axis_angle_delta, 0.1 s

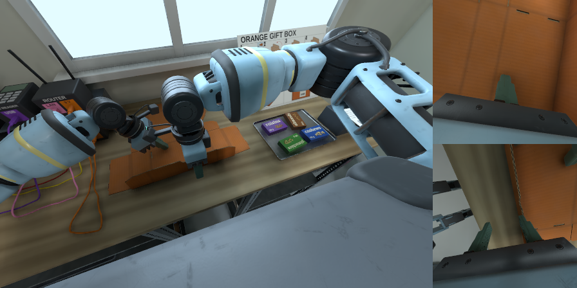R 397 -31 78, -8 0 -100, 100 3 -8, 59. L 545 63 18, 3 -43 -90, -100 -3 -1, 0. Base. Head -18 53. Camera 184 -23 449, 57 -19 -80, -31 -95 0

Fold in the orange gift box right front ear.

right position: 1.9 0.1 -1.7; rotation: -0.01 1.00 0.00 1.6; gripper: 6.0
left position: -0.4 -0.1 -0.9; rotation: 0.20 0.94 -0.26 1.2; gripper: 0.0
base: 0.0 0.0 0.0
head: 0.1 0.0
